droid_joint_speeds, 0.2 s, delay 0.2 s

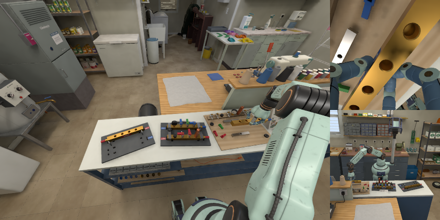R joints 44 49 68 6 58 130, 444 -439 97, 0 0 -100, -100 -5 0, 19, tips 0 -27 146, 7 12 141, -5 11 140. Torso joints 284. Base. Head -6 47. Camera 52 201 715, 68 -7 -73, -11 -99 0

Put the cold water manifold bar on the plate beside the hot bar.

[-0.12, -0.44, 0.34, 0.00, 0.10, -0.32, 0.97, 0.000, 0.000, -0.005, 0.005, -0.006, 0.005, -0.012, -0.004, 0.007, 0.000, 0.000, 0.000, 0.00, 0.00, 0.00]
